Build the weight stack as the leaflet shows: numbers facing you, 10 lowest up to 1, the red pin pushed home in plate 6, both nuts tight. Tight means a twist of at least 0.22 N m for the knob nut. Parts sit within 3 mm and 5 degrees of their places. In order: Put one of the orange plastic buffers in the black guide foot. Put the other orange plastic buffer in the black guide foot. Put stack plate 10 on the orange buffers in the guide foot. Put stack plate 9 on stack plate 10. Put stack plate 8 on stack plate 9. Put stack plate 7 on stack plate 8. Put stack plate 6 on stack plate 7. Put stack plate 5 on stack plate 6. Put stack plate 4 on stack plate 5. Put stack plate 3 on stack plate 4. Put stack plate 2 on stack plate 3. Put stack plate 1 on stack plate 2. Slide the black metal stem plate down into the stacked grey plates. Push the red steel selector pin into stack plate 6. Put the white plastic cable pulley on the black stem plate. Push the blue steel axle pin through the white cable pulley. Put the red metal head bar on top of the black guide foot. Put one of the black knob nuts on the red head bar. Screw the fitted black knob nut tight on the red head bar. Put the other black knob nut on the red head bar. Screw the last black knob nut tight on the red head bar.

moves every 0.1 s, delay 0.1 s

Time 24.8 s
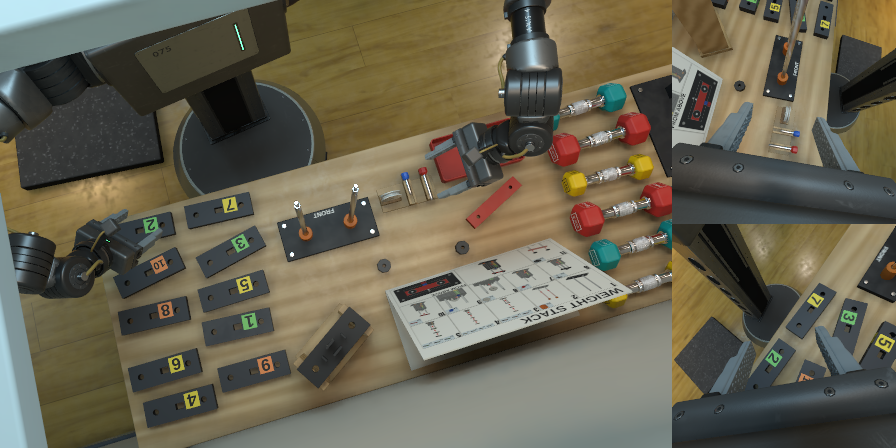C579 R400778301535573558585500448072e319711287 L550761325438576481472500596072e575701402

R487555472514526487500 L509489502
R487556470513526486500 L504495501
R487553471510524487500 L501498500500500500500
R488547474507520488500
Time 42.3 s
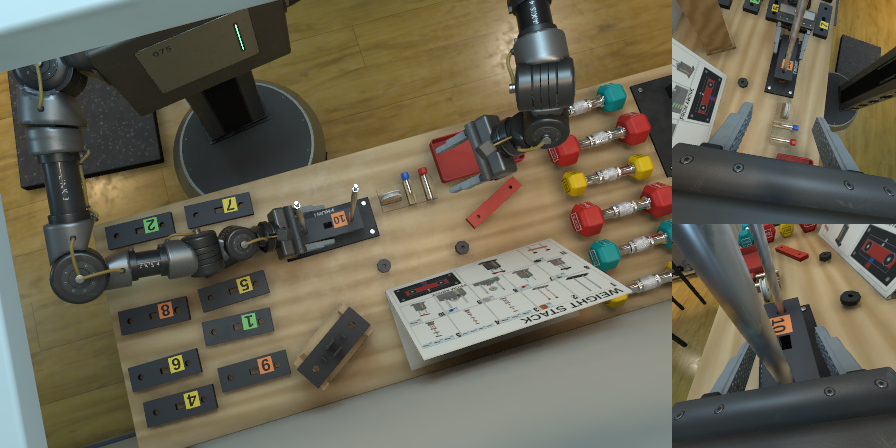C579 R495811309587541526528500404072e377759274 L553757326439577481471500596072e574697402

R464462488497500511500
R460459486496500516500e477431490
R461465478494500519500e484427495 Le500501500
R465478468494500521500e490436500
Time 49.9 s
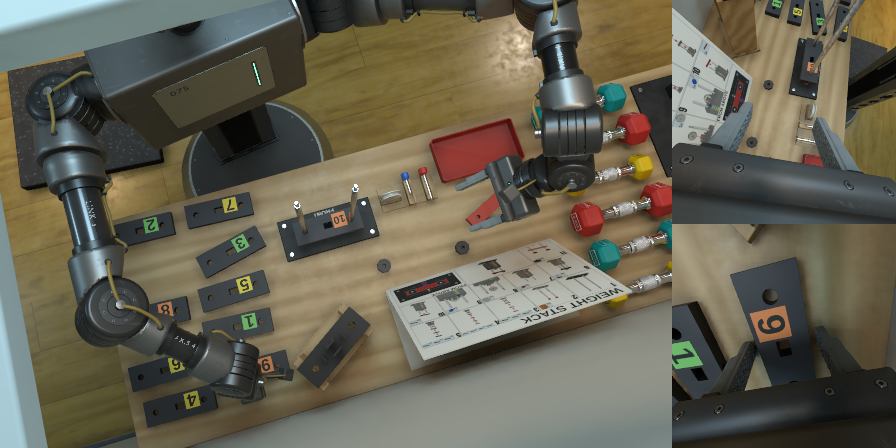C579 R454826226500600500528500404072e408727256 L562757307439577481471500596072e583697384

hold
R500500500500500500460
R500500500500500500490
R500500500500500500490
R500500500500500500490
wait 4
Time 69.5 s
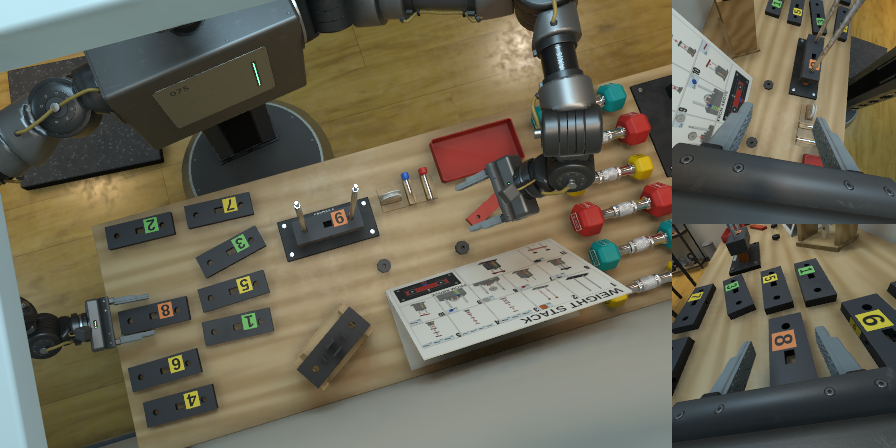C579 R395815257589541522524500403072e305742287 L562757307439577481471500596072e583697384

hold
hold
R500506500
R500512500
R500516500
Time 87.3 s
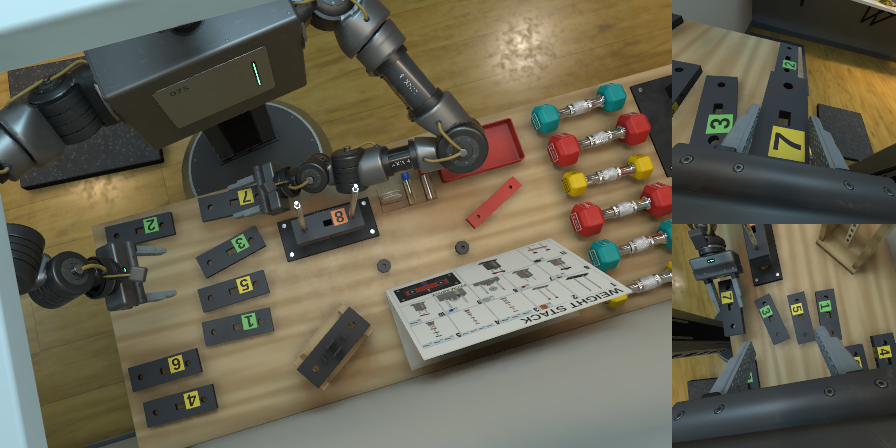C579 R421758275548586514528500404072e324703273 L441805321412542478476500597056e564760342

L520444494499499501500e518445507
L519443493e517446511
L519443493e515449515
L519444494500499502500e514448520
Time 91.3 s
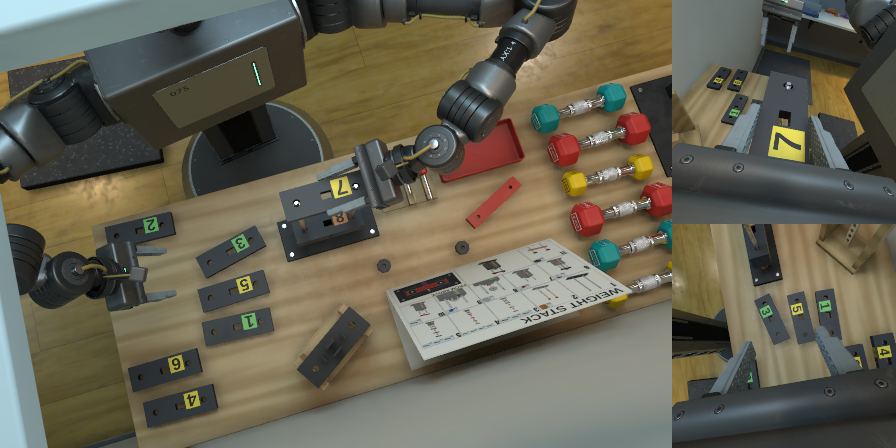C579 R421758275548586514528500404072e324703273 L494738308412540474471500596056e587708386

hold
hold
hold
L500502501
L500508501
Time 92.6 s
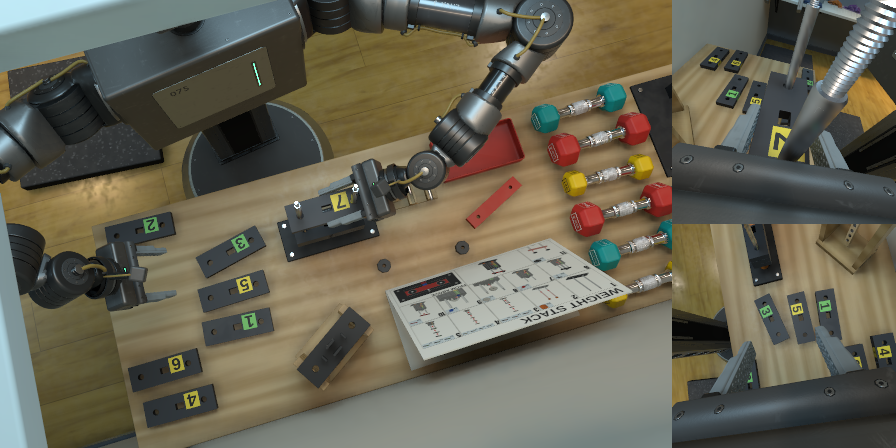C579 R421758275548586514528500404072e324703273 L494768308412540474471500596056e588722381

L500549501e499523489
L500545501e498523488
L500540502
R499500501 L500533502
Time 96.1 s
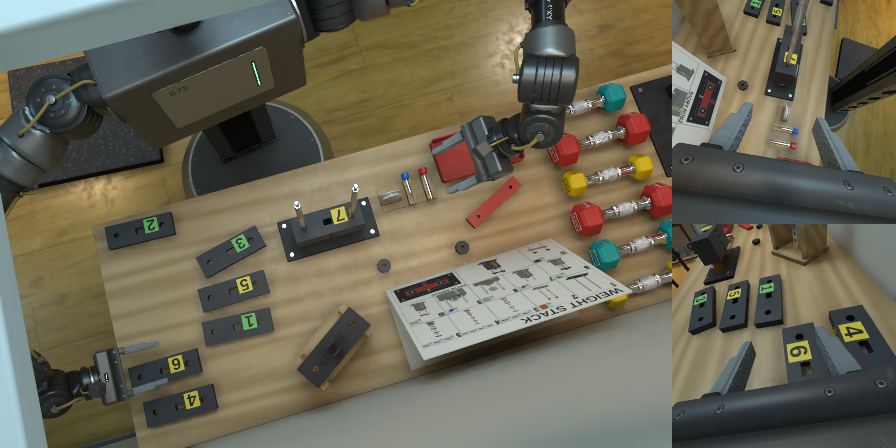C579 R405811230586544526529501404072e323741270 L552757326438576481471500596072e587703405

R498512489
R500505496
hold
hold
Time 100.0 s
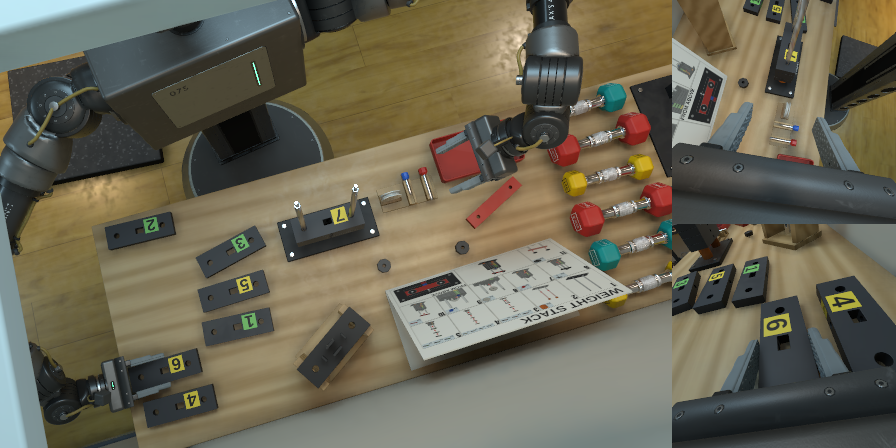C579 R404823226587541526529500404056e331752267 L553757326438577481471500596072e586702405

R505470508
R509460513
R513454518
R518453524
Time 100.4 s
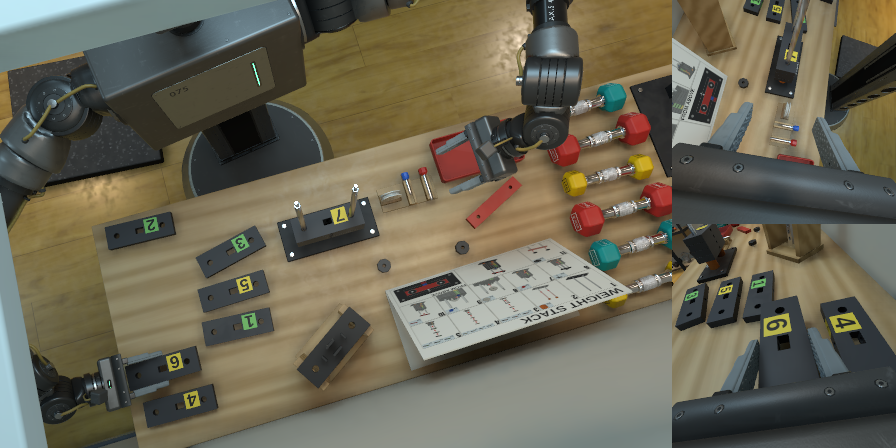C579 R406813228587542526529500404056e326745268 L553757326438577481471500596072e586702405

R521455528
R523456531501500498500
R524456532e485485510
R525456533
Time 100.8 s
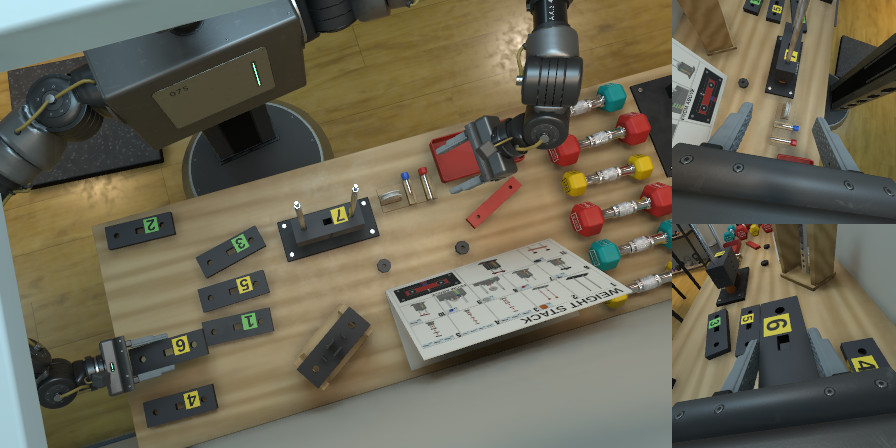C579 R414795239587541526528500404056e318738274 L553757326438576481471500596072e586702405

R525456532
R525456532
R524456532
R524456532
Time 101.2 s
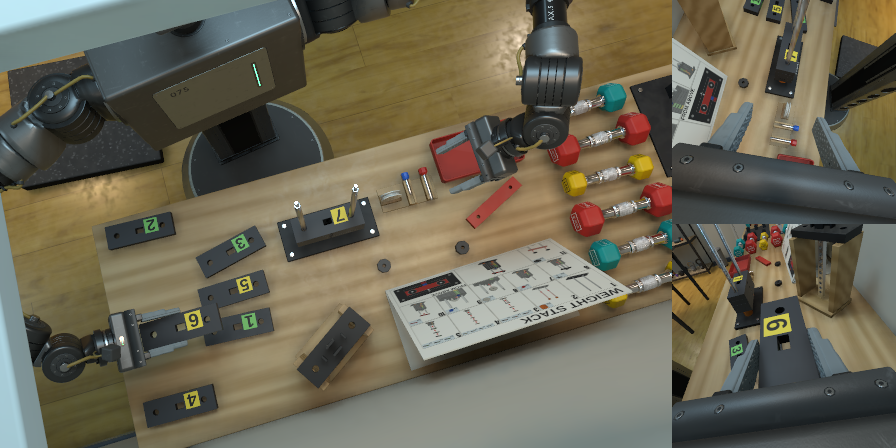C579 R424778252587541526528500404056e314733276 L553757326438577481471500596072e586703405

R524457532
R525457532
R524457532
R525456532
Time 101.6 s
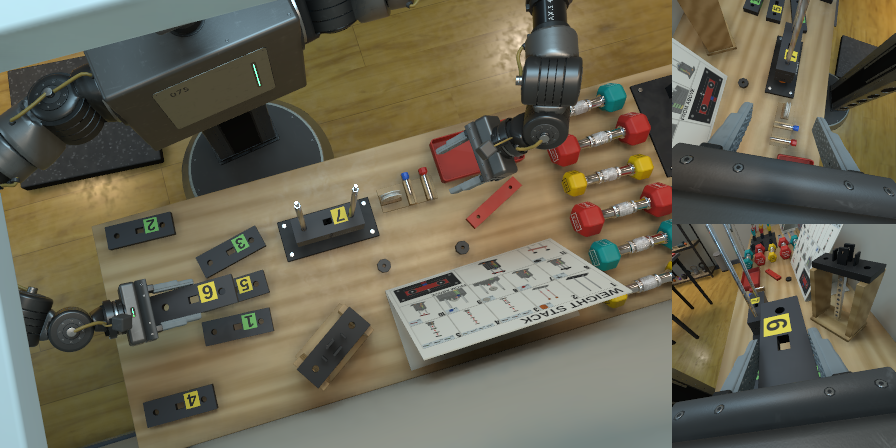C579 R434762265587541526528500404056e315729276 L553757326438577481471500596072e586703405

R524457532e513481490
R524457532e517477489
R524457532
R524458532
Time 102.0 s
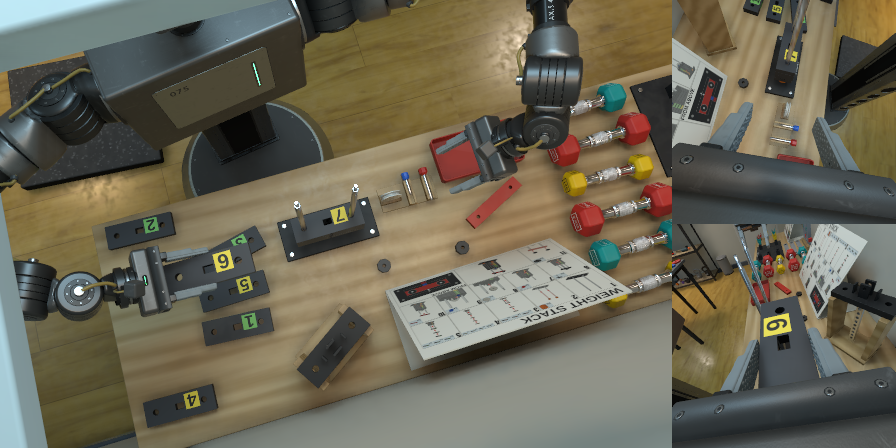C579 R445745278588541526528500404056e321721272 L553757326438577481471500596072e586702405

R525458532
R527461531
R529467529e534470489
R533476526e540473488
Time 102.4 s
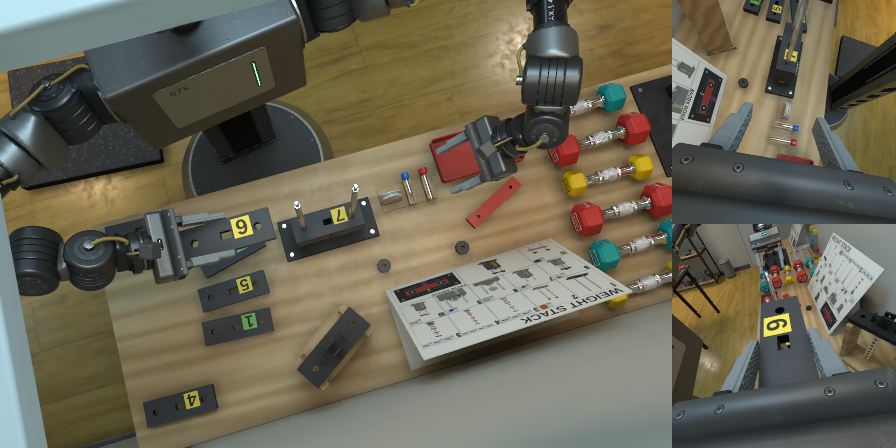C579 R455729291588541526528500404056e332710266 L553757326438577481471500596072e586702405

R538484524e546476487
R543496521e553482486
R547505518e557488487
R548510515e559494489
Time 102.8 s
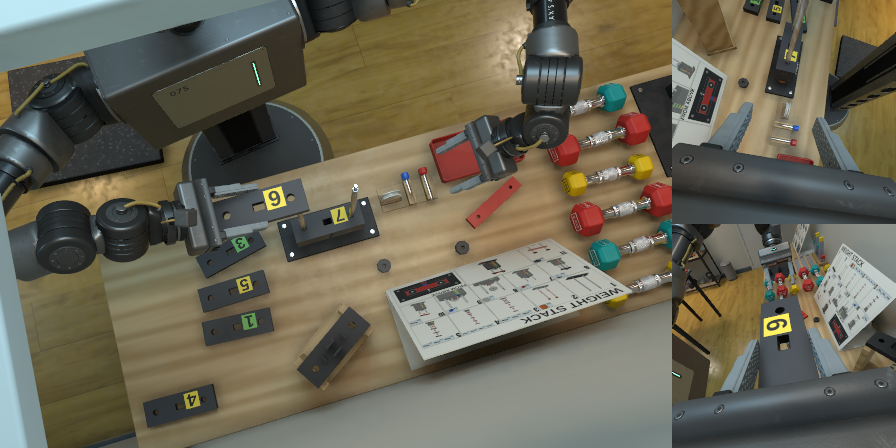C579 R471723301588541526529500404056e351699261 L553757326438577481471500596072e586702405

R547511514e557499491
R539510512e548501495
R530508509e536503497
R520505505e525503499
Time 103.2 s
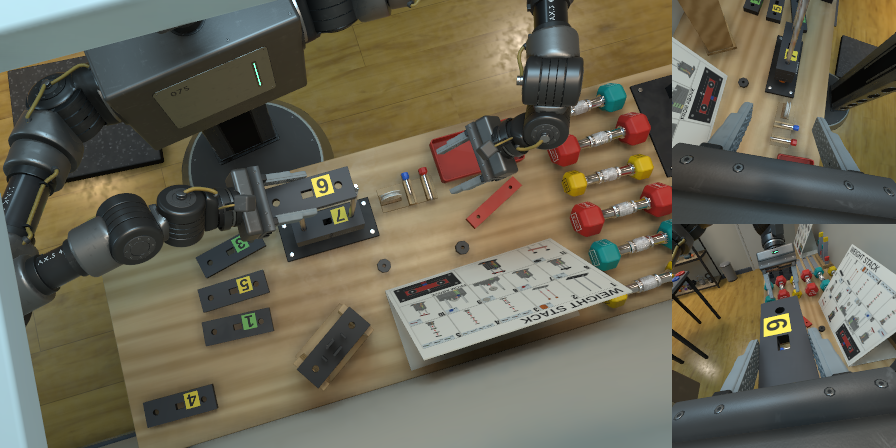C579 R490727307587541527529501404056e375697257 L553757326438576481471500596072e586702405

R512502502e515503499
R504500500e506502500
Re501501500
R499498500500500498500
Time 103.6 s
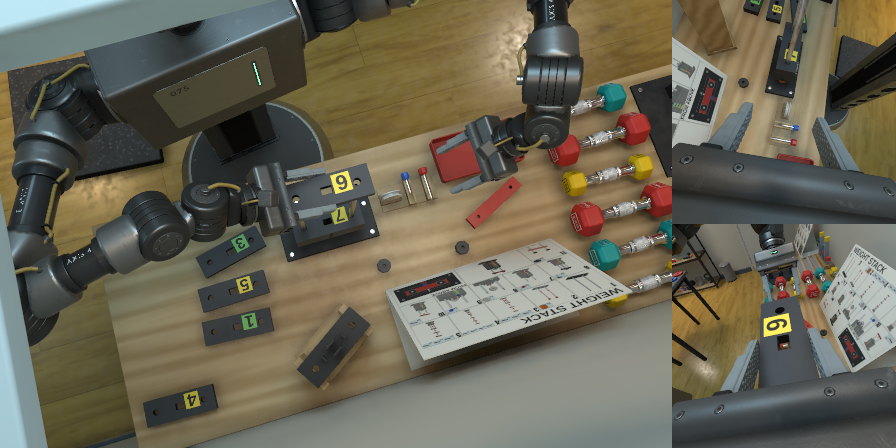C579 R497730309587541526529501404056e383698257 L553757326438576481471500596072e586702405

hold
hold
hold
R498501500500500500500
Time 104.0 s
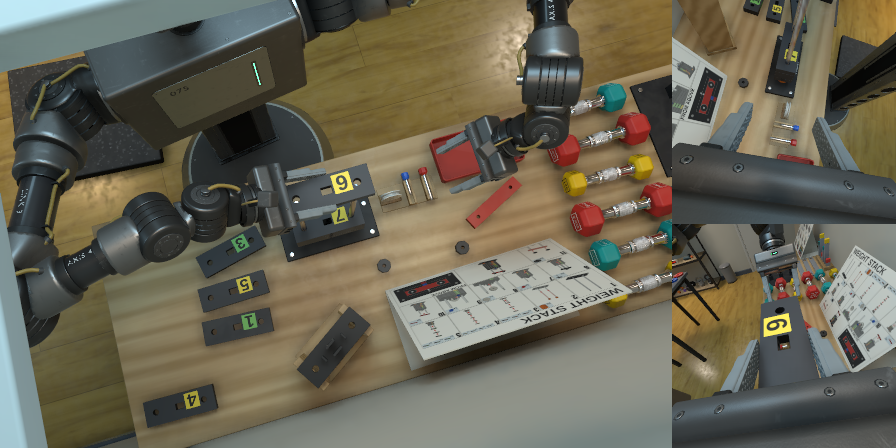C579 R497730309588540526529500404056e383699257 L553757326438576481471500596072e586702405

R498505500
R498510500
R499513500
R499515500
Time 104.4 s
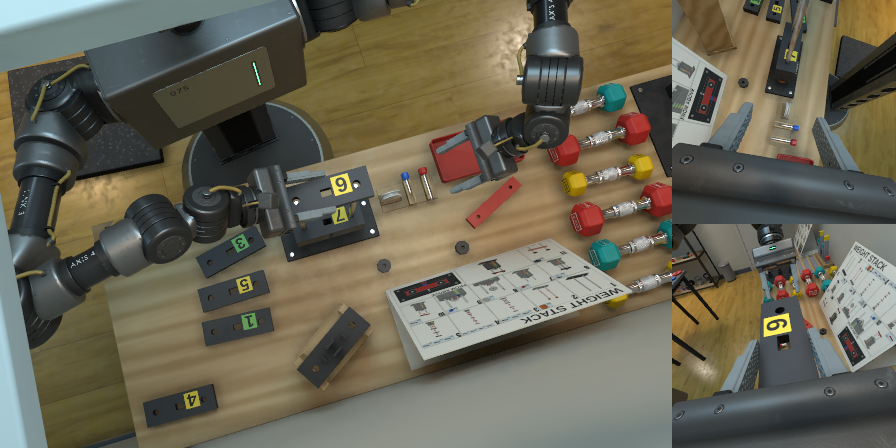C579 R496733309588540526529500404056e383700256 L553757326438576481471500596072e586702405

R499514501
R498510501
R498507501
R499503500
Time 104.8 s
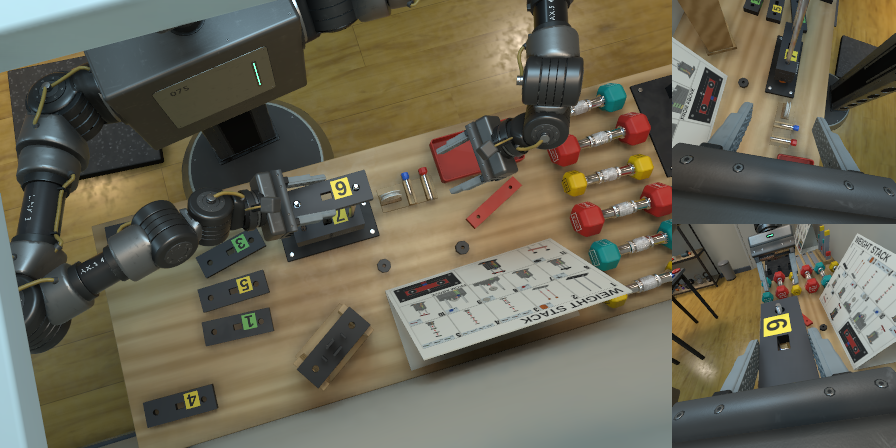C579 R496739309588540526529500404056e384706255 L553757326438576481471500596072e586702405

hold
hold
hold
R499502501e500499501
R499509501e502505500
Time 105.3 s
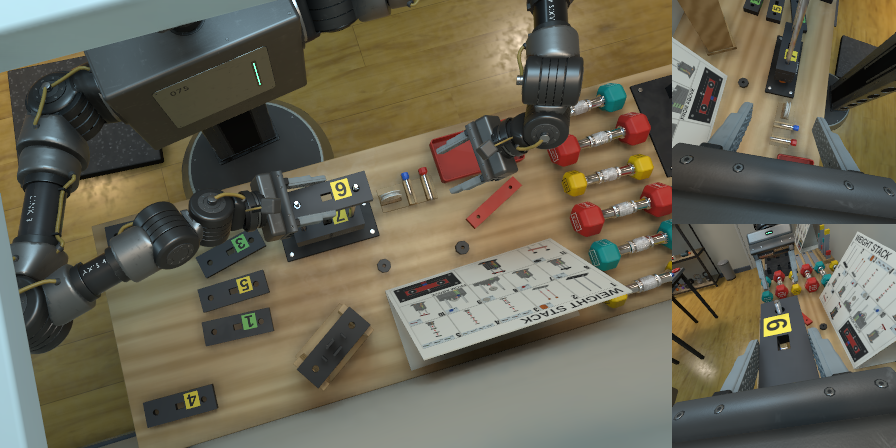C579 R496740309588540526529500404056e384707254 L553757326438576481471500596072e586702405

R498521501
R499530500
R499542500
R499548500
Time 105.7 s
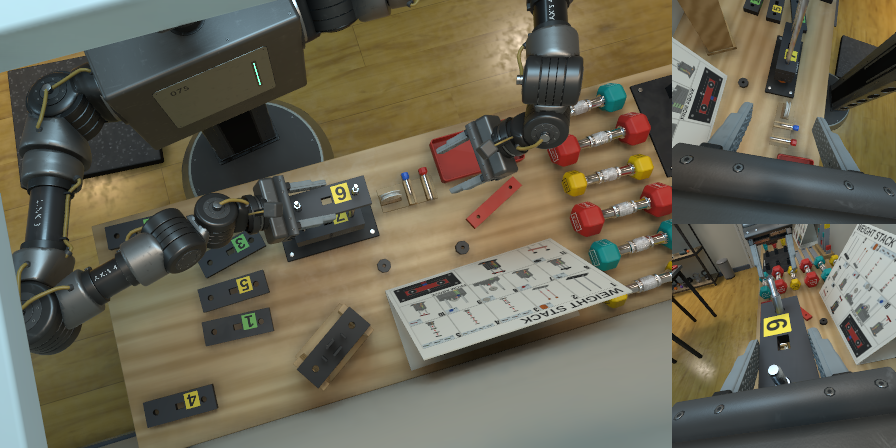C579 R497751309588540526529500404056e385713253 L553757326438576481471500596072e586702405

R498554500e501552497 Le500500499
R498556500
R498555501
R498553500
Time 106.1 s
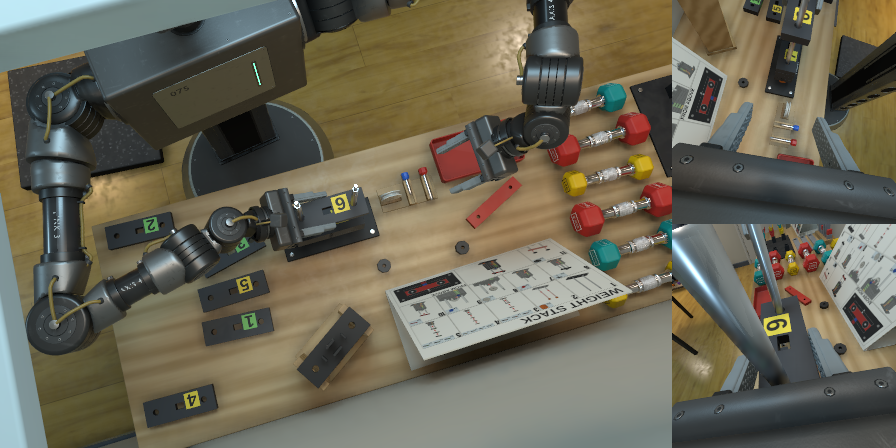C579 R497774309588540526529500404056e386735251 L553757326438576481471500596072e586702405

R499546500
R499537501
R499527501e497521505
R499517501e498512503
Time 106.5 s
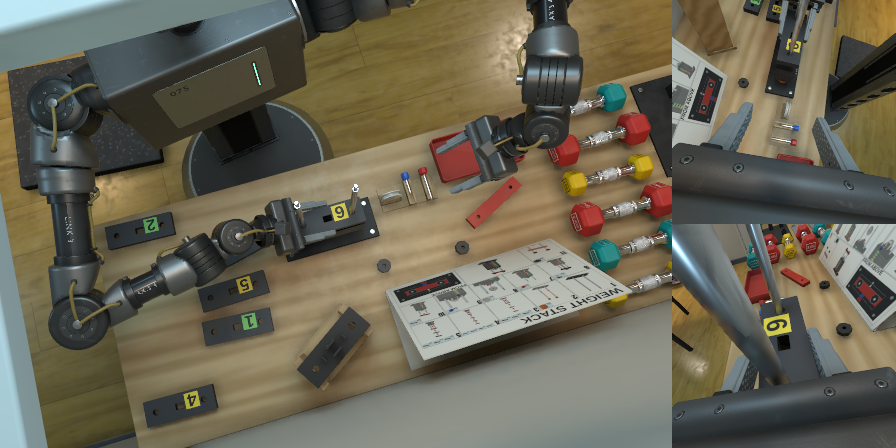C579 R496793309588540526529500404056e383755254 L553757326438576481471500596072e586702405

R499507501e499506502
R499502500e498503501
Re500501501
R499498501
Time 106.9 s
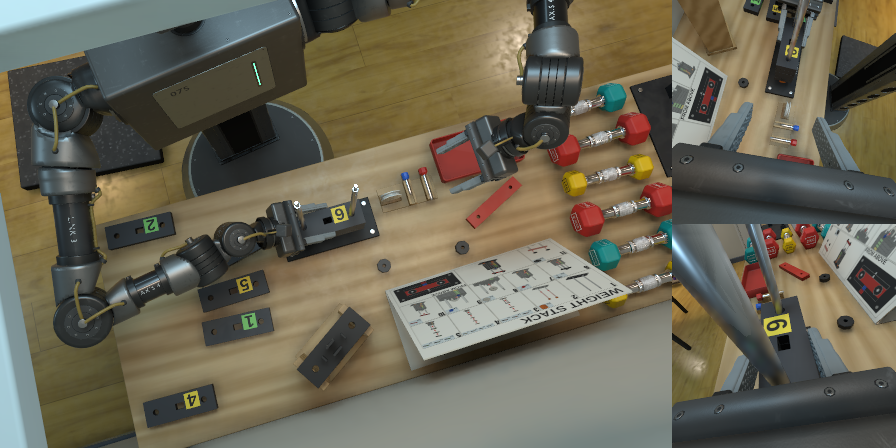C579 R496797309588541526529500404056e383758255 L553757326438576481471500596072e586702405

hold
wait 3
R499499500500500500516
hold
hold
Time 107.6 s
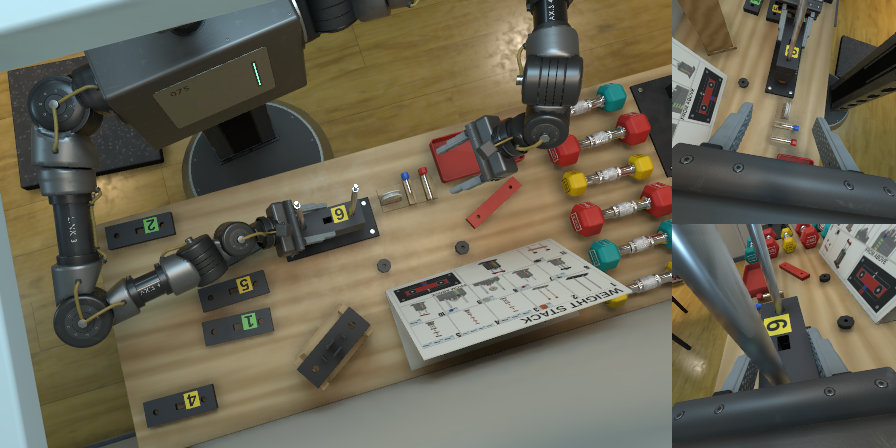C579 R496797309588541526529500404056e383758255 L553757326438576481471500596072e586703405

hold
R499500500
R497493499
R493483498
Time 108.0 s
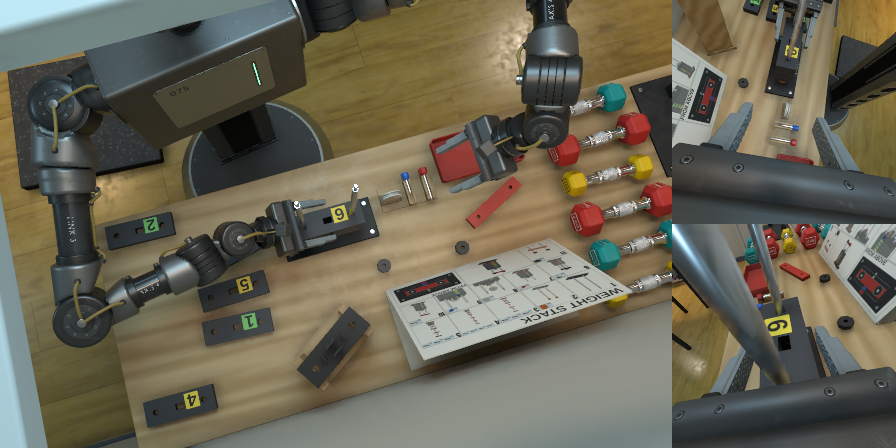C579 R496796309588540526529500404072e383758255 L553757326438576481471500596072e586703405

R487468496
R482457495
R476456491
R471464487500499500492
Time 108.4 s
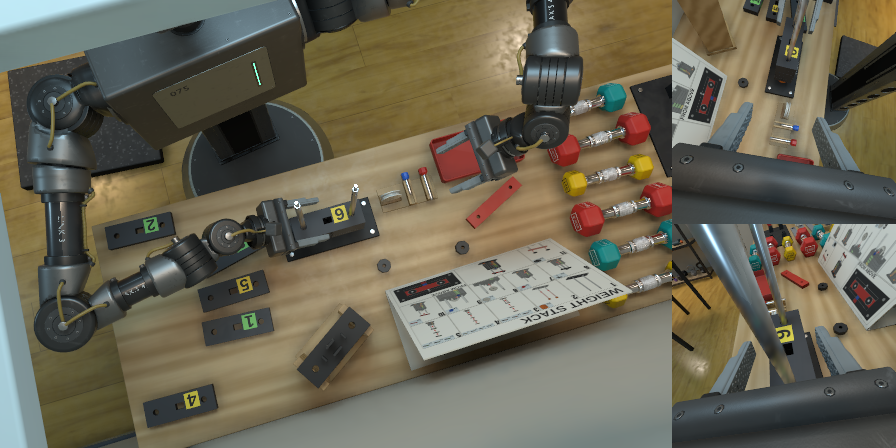C579 R491785307588540526529500404072e379748253 L553757326438576481471500596072e586703405

R466486481
R464508476e450499507
R460528472
R459538468
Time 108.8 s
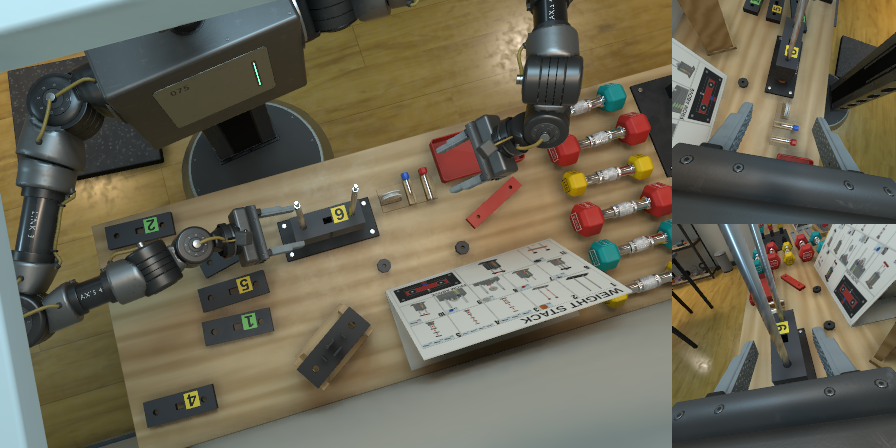C579 R478778300587541527529500404064e362741253 L553757326438576481471500596072e586703405

R458544468
R458544468
R457544467500499500500
R458544467e469506517
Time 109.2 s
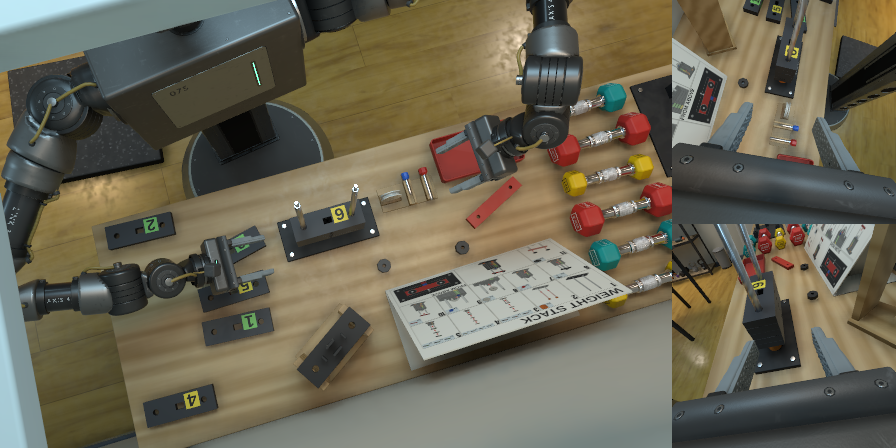C579 R461794287587540527529500404064e340748261 L553757326438576481471500596072e586702405

R461540470
R467535475
R476525481
R484517488
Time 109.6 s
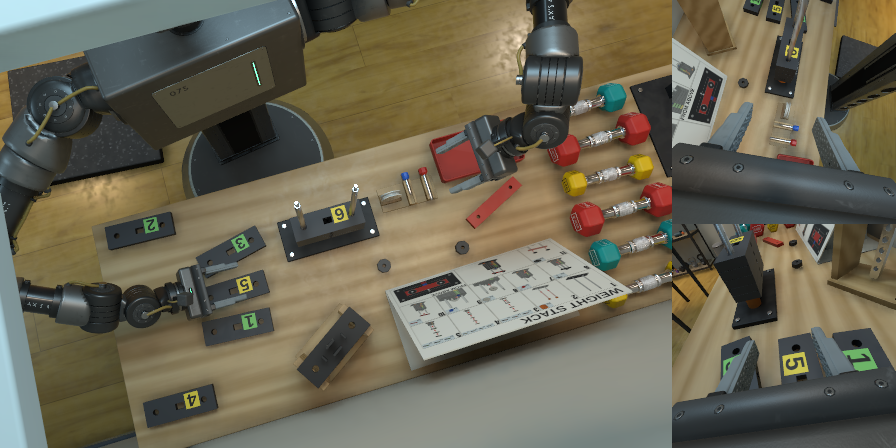C579 R445811275587540528530500405064e330751267 L553757326438576481471500596072e586702405

R493507494
R498503498
hold
hold
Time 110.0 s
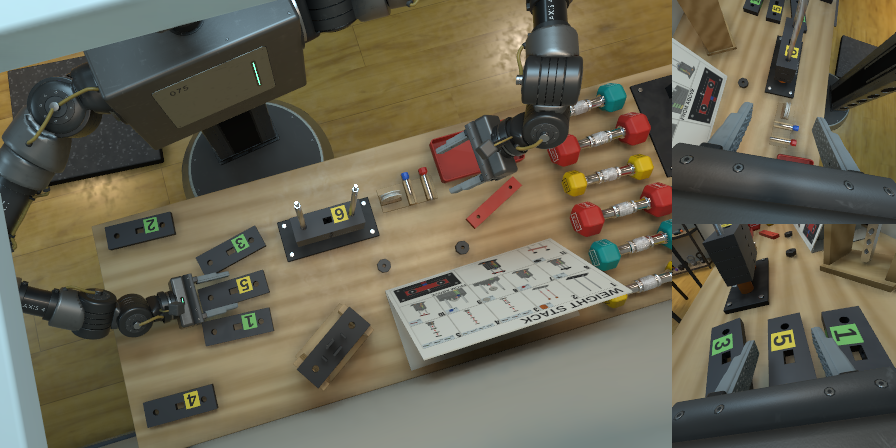C579 R441815271587540528530500405064e328752269 L553757326438576481471500596072e586702405

hold
R500505501
R500511501
R500516500
R500517499
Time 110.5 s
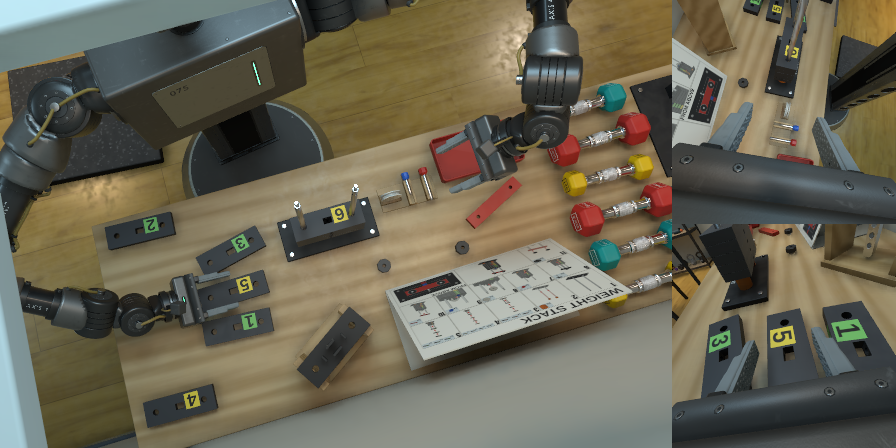C579 R441818272587540528530500405064e329753268 L553757326438576481471500596072e586702405

R500514500
R500508500
R500503500
hold
